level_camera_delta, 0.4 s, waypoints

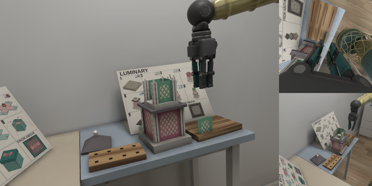R 214 123 678, 0 100 0, 36 0 -93, 20. Camera 335, -2 20 98, 99 10 0

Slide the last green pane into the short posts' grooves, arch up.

R503635500499499501500
